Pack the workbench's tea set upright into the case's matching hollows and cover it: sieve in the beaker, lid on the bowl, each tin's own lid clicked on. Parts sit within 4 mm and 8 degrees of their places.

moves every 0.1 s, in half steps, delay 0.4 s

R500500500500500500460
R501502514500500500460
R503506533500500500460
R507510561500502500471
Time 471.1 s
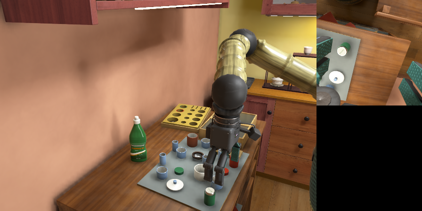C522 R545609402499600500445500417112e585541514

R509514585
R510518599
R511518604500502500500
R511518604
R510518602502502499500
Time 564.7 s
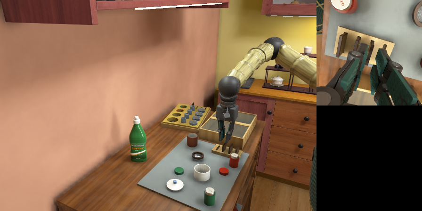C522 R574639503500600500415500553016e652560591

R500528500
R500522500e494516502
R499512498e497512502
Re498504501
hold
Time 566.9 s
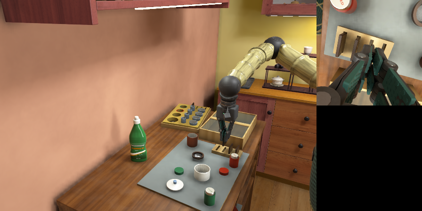C522 R574636503499600500415500553005e652558591

R487500600500496500500
R488504604
R488504604503496500500
R488502604503496500500e544526516
R486502605503496500500
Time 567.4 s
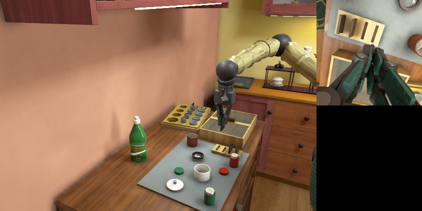C522 R572625515500600499415501552005e662557594

R488502607503496500500
R486502605501496502500
R487502602501496502500
R488502604503494500500
R488502604503494500500
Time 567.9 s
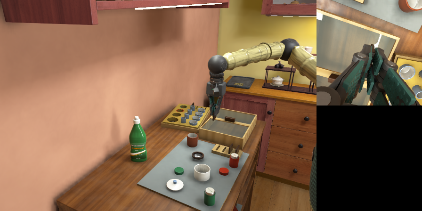C522 R569625544500600499413501549005e676564599

R487502602e509518505
R485502604500496500500
R486502605500496500500
R486502605503496500500
R487502602504496502500
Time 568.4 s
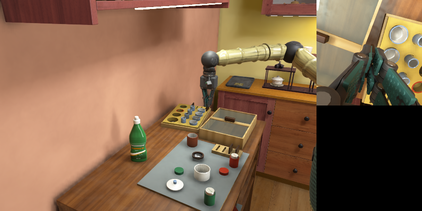C522 R566626574500600499410500544005e682568601

R487502602503496500500
R487502600
R487510584503498500500
R490522559
R495544532
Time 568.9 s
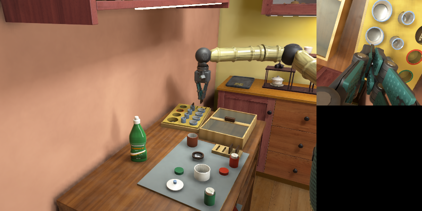C522 R562626603500600499409501541005e682571601

R497562512e497528505
R498558501e499530506
R499540498
R499518496
hold
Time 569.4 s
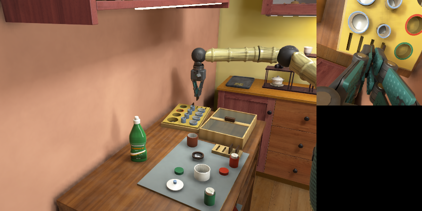C522 R560632623501600500408501540005e678574601

R499498498
hold
R499500498
R499504498
R497512500500498500500
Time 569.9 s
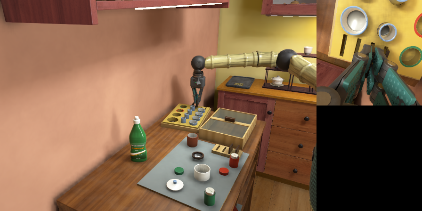C522 R560642623500600500408500540005e678578602

R498522501
R500528500
R500530500
R500524500
R499510498
hold
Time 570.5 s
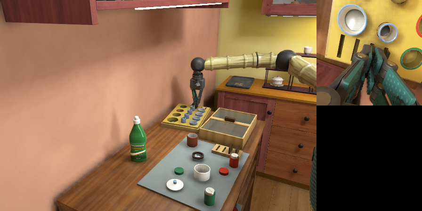C522 R560645623500600500408500539005e677579602

hold
R499500498500500500510
R500500500500500500507
hold
hold
R500488497
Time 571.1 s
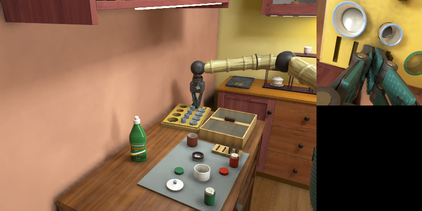C522 R560649623500600500408500539005e677581602

R500470497
R499448498500500500503
R499432498
R501432489
R504442476
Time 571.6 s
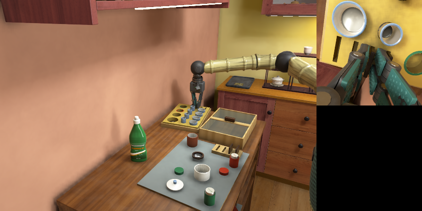C522 R560649623500600500408500539013e677580602

R507462454500502500500
R510482426
R515494404500502500500
R518496397500502500500e520500502
R518498394499504498500
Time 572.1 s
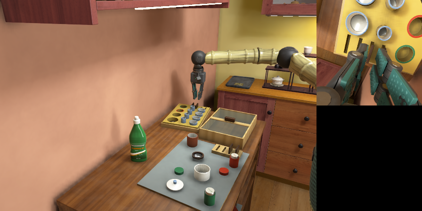C522 R560633621500600500408500539016e678574602

R517502392499504498500
R517502392499504498500
R517500392497504500500
R517498392497504500500
R518498391499506498500
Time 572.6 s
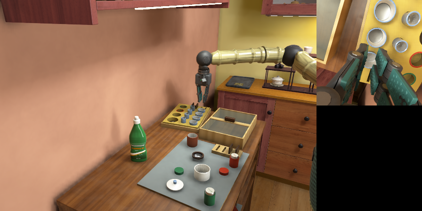C522 R564630596500600501409500542016e684572602

R517500392499506498500e486496498
R517500392497504500500
R517502392497504500500
R517500392500504500500
R517498389500504500500
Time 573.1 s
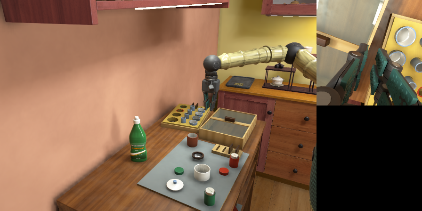C522 R569630567500600501411500545016e683569601

R517498392499506498500
R518500394e452484487
R517500392497504500500
R515500394
R516500395499502498500
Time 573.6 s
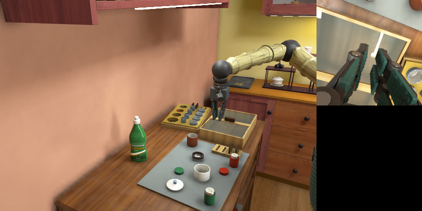C522 R574630537500600501413499549016e676564599

R513508410499502498500
R510522436
R507534464e469514494
R502536486e483522501
R499528496e492518503
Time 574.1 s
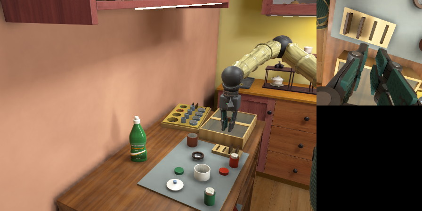C522 R579631508500600501415500552016e661558594

hold
hold
hold
R500500500500502500500
hold
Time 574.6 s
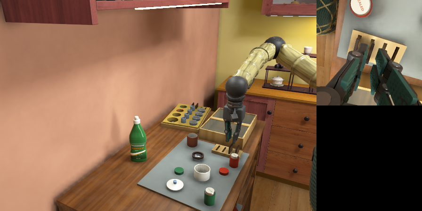C522 R580638499500600500415500553016e653560592

hold
R499512498
R498524497
R499532498
R499532498
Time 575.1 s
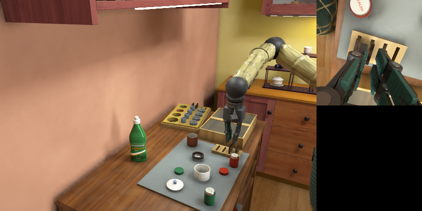C522 R580638499500600500415500553016e653560592

R500528500
R500522500
R502512499
hold
hold
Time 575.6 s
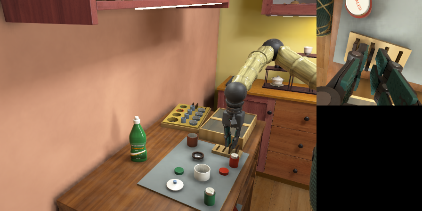C522 R580645499501600500415501553016e651563592

R499500498500500500484
hold
hold
hold
hold
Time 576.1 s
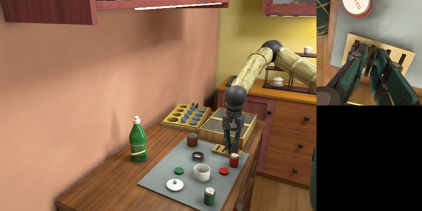C522 R580648499500600500415500553016e650564592

hold
R500480500
R500458500e510484500
R500440500e514476499
R498428501e518468496
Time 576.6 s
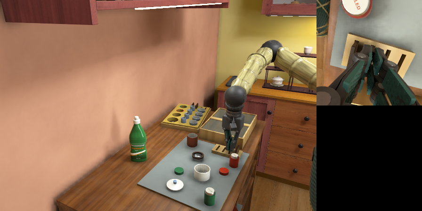C522 R580648499500600500415500553005e650564592

R500422503
R499428511
R495452535500498500500
R492476560
R490494584500498500500
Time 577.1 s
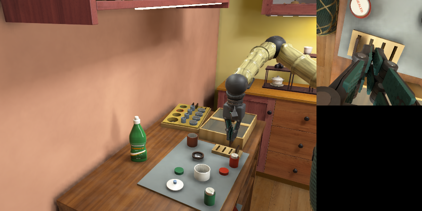C522 R580633499500600500415500553005e653559591

R489500598500498500500e561530526
R488502604500496500500e556534522
R488504607503496500500e553528519
R486504605503496500500e548524515
R488502604503496500500
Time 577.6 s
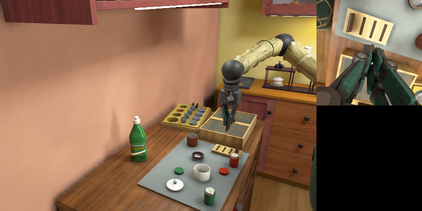C522 R578624512500600499415500552005e665556594

R489502606501496502500
R486502605501494502500
R486504605
R486504605503496500500
R486502605503494500500e518520506
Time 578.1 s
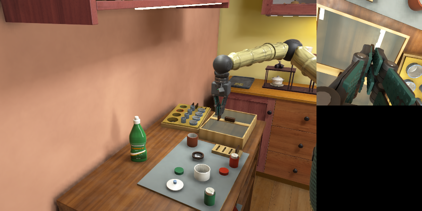C522 R575625541500600499413501549005e679564599

R486502605
R488504604502496499500
R486504605503494500500
R485502604
R485502604501496502500
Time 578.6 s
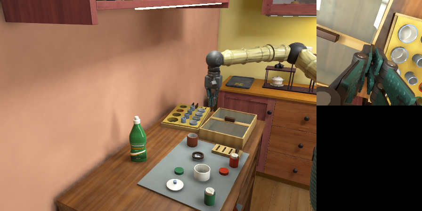C522 R571626573500600499410500544005e688569601

R485502604
R487504600503496500500
R489510583
R490522561
R493544533e492522503
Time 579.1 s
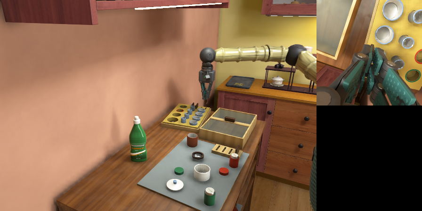C522 R568626603500600499409501541005e688572602

R497562512e497530505
R498558501
R499540498
R499518498
hold
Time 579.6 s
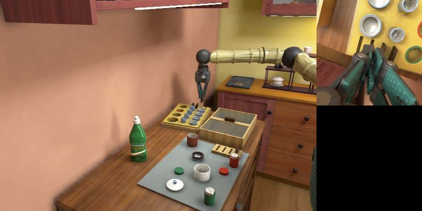C522 R566634620500600500408500539005e685575602

hold
hold
hold
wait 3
R498500497
R496506498
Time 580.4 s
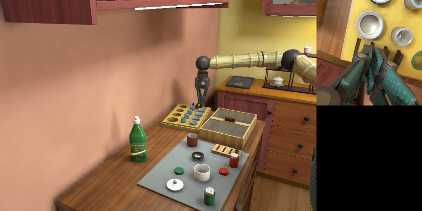C522 R566642621500600500408500539005e685578603

R497518500
R500528500
R500530500
R500526500
R500510497
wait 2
